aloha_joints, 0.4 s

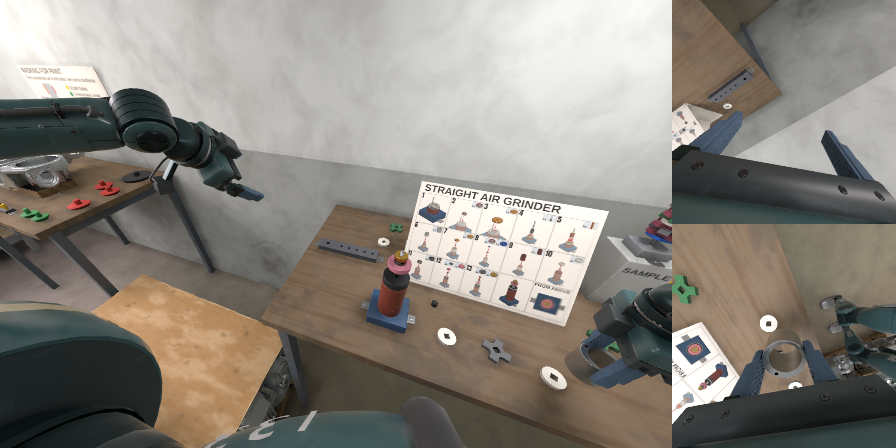R joints 87 71 -93 112 -93 85 143, 405 -334 149, 0 0 -100, -98 21 1, 51. L joints 0 110 8 123 78 -48 2, 482 367 347, 74 0 -67, 49 69 53, 110. Torso joints 468. Base. Camera 112 28 559, 75 26 -61, 33 -95 0
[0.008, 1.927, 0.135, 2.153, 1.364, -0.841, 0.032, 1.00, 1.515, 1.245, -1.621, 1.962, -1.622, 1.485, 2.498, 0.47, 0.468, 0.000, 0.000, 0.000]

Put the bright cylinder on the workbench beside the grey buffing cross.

[0.063, 1.763, 0.015, 2.127, 0.867, -0.364, -0.371, 1.00, 1.517, 1.246, -1.619, 1.963, -1.621, 1.487, 2.498, 0.38, 0.467, 0.000, 0.000, 0.000]
